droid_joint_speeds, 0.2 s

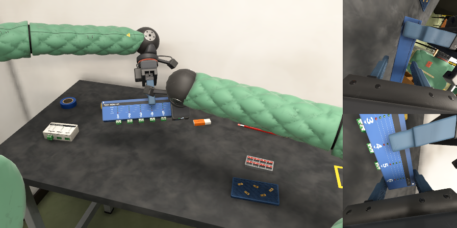R joints 108 44 -94 120 67 -65 151, 767 -58 135, 64 29 -71, 65 29 71, 60. L joints 117 25 -115 82 -21 94 -17, 748 14 146, -64 -29 -71, -64 -29 71, 55. Torso joints 451. Camera 14 -279 627, 80 25 -55, 29 -96 -1

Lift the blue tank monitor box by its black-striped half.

[0.00, 0.00, 0.00, 0.00, 0.00, 0.00, 0.00, 0.54, 0.00, 0.00, 0.00, 0.02, 0.00, -0.01, 0.01, 0.86, 0.000]
